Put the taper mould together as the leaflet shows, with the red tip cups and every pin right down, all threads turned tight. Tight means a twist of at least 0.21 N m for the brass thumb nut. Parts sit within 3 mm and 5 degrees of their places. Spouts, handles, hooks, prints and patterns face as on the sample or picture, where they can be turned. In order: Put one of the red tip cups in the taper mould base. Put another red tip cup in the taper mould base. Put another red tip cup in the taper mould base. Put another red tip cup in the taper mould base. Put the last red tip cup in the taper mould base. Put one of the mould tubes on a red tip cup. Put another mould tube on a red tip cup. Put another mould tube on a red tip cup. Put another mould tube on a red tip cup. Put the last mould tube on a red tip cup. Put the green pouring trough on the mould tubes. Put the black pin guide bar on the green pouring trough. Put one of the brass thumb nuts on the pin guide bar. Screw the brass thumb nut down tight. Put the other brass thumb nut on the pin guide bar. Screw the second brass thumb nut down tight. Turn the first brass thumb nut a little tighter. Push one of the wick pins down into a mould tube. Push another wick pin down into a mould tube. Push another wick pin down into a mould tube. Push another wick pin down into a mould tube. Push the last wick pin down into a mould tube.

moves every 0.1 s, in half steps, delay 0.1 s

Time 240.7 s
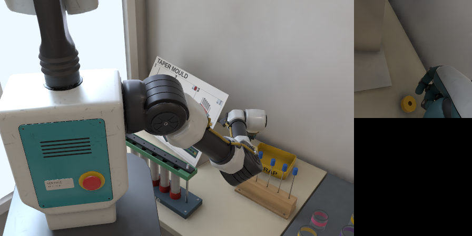C534 R569727539500600500504500600026t516518606i517576607m507543574r490540566l479540559e541660441

R506508515
hold
hold
hold
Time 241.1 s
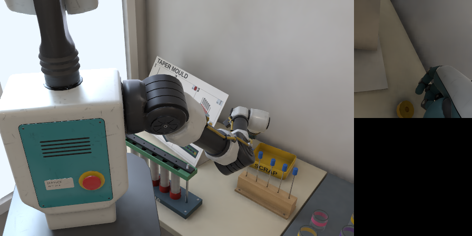C534 R570729541500600500501500600026t516518606i517576607m507543574r490540566l479540559e539659445

R498496498
R498500498
R498512498
R498526498t500502500i500499500
R500532500i500498500
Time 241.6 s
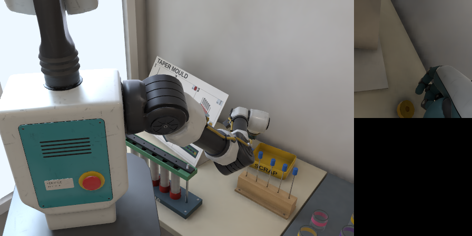C534 R570731541500600500501500600026t516518606i517576607m507543574r490540566l479540559e538660447

R498530498t500503500i500497500
R498516498t500501500
Rt500501500
Ri500498500
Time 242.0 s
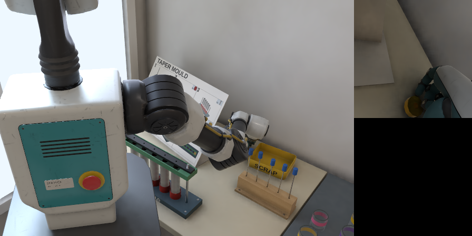C534 R570736541500600500501500600022t516521606i517573607m507543574r490540566l479540559e536659450

Rt501502500i501496500
Rt501511500i501489501
Rt501511500i501489501
Rt500506500i500498500
